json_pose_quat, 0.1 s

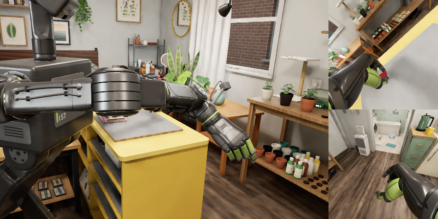R 631 50 187, 41 38 -83, 67 -74 -1, 32, tips 16 14 124, 15 79 125, 6 44 74, -10 40 66, -22 39 59. L 130 819 56, 1 0 -100, -81 -59 -1, 7, tips 15 -31 124, 15 -62 125, 6 -45 63, -10 -42 56, -22 -42 51. Base. Camera 560 -669 511, -22 93 -28, 97 25 4
{"right": {"position": [0.631, 0.050, 0.187], "rotation": [0.110, -0.893, -0.342, -0.272], "gripper": 0.032, "thumb": [0.016, 0.014, 0.124], "index": [0.015, 0.079, 0.125], "middle": [0.006, 0.044, 0.074], "ring": [-0.010, 0.040, 0.066], "little": [-0.022, 0.039, 0.059]}, "left": {"position": [0.130, 0.819, 0.056], "rotation": [0.003, -0.891, 0.455, -0.002], "gripper": 0.007, "thumb": [0.015, -0.031, 0.124], "index": [0.015, -0.062, 0.125], "middle": [0.006, -0.045, 0.063], "ring": [-0.010, -0.042, 0.056], "little": [-0.022, -0.042, 0.051]}, "base": [0.000, 0.000, 0.000]}

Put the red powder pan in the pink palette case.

{"right": {"position": [0.631, 0.050, 0.188], "middle": [0.006, 0.044, 0.075], "ring": [-0.010, 0.040, 0.065], "little": [-0.021, 0.039, 0.059]}, "left": {"position": [0.108, 0.813, 0.073], "rotation": [0.000, -0.923, 0.385, -0.002], "gripper": 0.000, "thumb": [0.018, -0.052, 0.117], "index": [0.019, -0.043, 0.118], "ring": [-0.011, -0.042, 0.057], "little": [-0.021, -0.042, 0.051]}, "base": [0.000, 0.000, -0.001]}
